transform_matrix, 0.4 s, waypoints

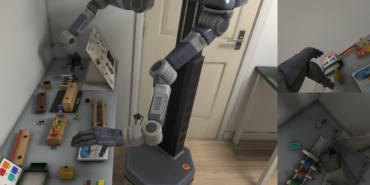R 332 -544 54, 16 25 -95, -65 -70 -29, 7, tips 15 31 124, 15 63 125, 6 44 74, -10 40 66, -22 39 59. L 690 147 151, 48 -43 -76, -57 51 -65, 96, tips 15 12 123, 21 -106 124, 4 -106 125, -13 -107 122, -28 -104 102. Base. Camera 1025 670 788, -62 -56 -54, -70 71 7
right matrix: 0.746 -0.647 0.156 0.332 -0.664 -0.704 0.253 -0.544 -0.054 -0.292 -0.955 0.054; gripper: 0.007; thumb: 0.015 0.031 0.124; index: 0.015 0.063 0.125; middle: 0.006 0.044 0.074; ring: -0.010 0.040 0.066; little: -0.022 0.039 0.059
left matrix: -0.669 -0.567 0.480 0.690 -0.743 0.509 -0.434 0.147 0.002 -0.647 -0.762 0.151; gripper: 0.096; thumb: 0.015 0.012 0.123; index: 0.021 -0.106 0.124; middle: 0.004 -0.106 0.125; ring: -0.013 -0.107 0.122; little: -0.028 -0.104 0.102
base: 0.000 0.000 0.000

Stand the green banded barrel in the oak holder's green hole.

right matrix: 0.725 -0.647 0.238 0.351 -0.687 -0.703 0.182 -0.550 0.050 -0.295 -0.954 0.027; gripper: 0.008; middle: 0.006 0.044 0.073; little: -0.021 0.039 0.059
left matrix: -0.669 -0.567 0.480 0.691 -0.743 0.509 -0.434 0.147 0.002 -0.647 -0.762 0.151
